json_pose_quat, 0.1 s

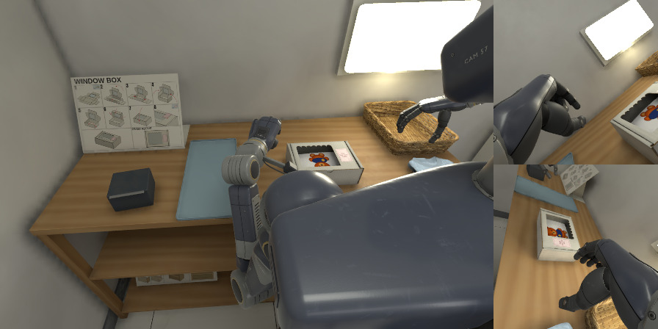R 464 -255 971, -5 19 -98, 51 85 14, 76, tips 15 1 125, 21 92 125, 4 93 125, -12 93 121, -27 93 108. L 466 180 985, 67 -32 -67, -60 29 -75, 5, tips 15 -32 125, 15 -61 125, 7 -44 74, -10 -41 65, -22 -39 59. Base. Camera -138 299 1400, 76 -3 -65, -6 -100 -2
{"right": {"position": [0.464, -0.255, 0.971], "rotation": [0.048, -0.262, -0.960, -0.086], "gripper": 0.076, "thumb": [0.015, 0.001, 0.125], "index": [0.021, 0.092, 0.125], "middle": [0.004, 0.093, 0.125], "ring": [-0.012, 0.093, 0.121], "little": [-0.027, 0.093, 0.108]}, "left": {"position": [0.466, 0.180, 0.985], "rotation": [0.217, -0.485, 0.774, -0.346], "gripper": 0.005, "thumb": [0.015, -0.032, 0.125], "index": [0.015, -0.061, 0.125], "middle": [0.007, -0.044, 0.074], "ring": [-0.010, -0.041, 0.065], "little": [-0.022, -0.039, 0.059]}, "base": [0.000, 0.000, 0.000]}

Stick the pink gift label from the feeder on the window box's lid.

{"done": true}
